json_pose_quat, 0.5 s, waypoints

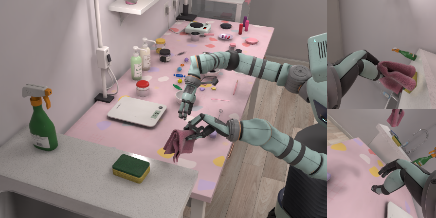R 734 -219 98, 14 11 -98, 77 61 17, 36, tips 13 15 104, 18 64 105, 3 64 105. L 893 84 265, 86 -15 -49, -39 45 -81, 0, tips 6 -34 103, 13 -49 106, 5 -38 53. Camera 1295 818 917, -34 -76 -56, -92 40 1
{"right": {"position": [0.734, -0.219, 0.098], "rotation": [0.038, 0.432, 0.897, 0.079], "gripper": 0.036, "thumb": [0.013, 0.015, 0.104], "index": [0.018, 0.064, 0.105], "middle": [0.003, 0.064, 0.105]}, "left": {"position": [0.893, 0.084, 0.265], "rotation": [0.390, -0.421, 0.755, -0.317], "gripper": 0.000, "thumb": [0.006, -0.034, 0.103], "index": [0.013, -0.049, 0.106], "middle": [0.005, -0.038, 0.053]}}

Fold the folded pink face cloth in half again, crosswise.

{"left": {"position": [0.946, 0.120, 0.251], "rotation": [0.416, -0.447, 0.701, -0.367], "thumb": [0.016, -0.059, 0.091], "index": [0.019, -0.023, 0.092]}}
